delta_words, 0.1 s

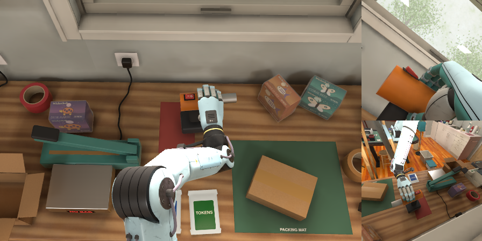R 68 1019 560, -6 67 74, -7 -74 67, 54, tips 15 10 125, 21 79 126, 4 79 125, -12 79 122, -27 76 109. Camera 1230, 0 90 43, 100 0 0

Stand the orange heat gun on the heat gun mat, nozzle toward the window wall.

R left 12 up 4 tipaway 1 ccw 13 close 15t501541489i499481496m500489497r500497499l500498500
